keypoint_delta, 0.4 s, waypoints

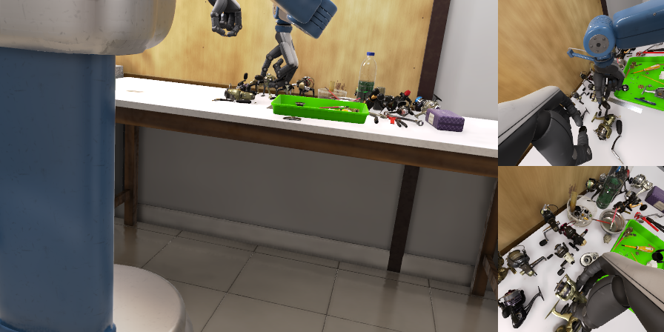R 92 198 1963, -57 80 16, 81 59 -6, 24, tips 21 44 176, 34 89 178, 9 89 178, -14 58 80, -31 59 73. L -85 51 1932, 0 99 -15, -70 -10 -71, 5, tips 25 -46 155, 26 -82 157, 9 -63 92, -15 -59 82, -31 -58 74. Camera 1040, 2 28 96, 100 -8 0

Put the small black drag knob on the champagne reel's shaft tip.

R506488479512498532488478544t504533487i497480493m499483493r499503498l500500499 L525495504503501506496499498t501495498i501505498m500500501r501500501l501500500
